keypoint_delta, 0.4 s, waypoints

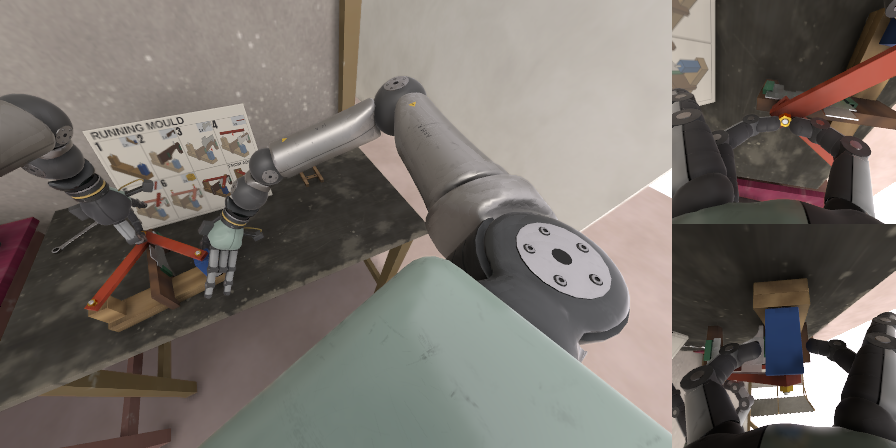R -331 518 278, -60 71 -36, 52 0 -85, 47, tips 0 -34 129, 23 98 133, 0 31 131, -23 102 129. L -498 471 335, 0 100 1, 59 1 -80, 9, tips 0 15 128, 23 -99 132, 0 -11 130, -23 -101 130. Base. Camera 586, 0 79 62, 100 0 0

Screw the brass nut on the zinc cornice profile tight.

R499500500498500504503500496t500500501i500504496m500500500r500500500 L502501500477499504522499497t500483490i500507506m500525483r500510507 B500500500
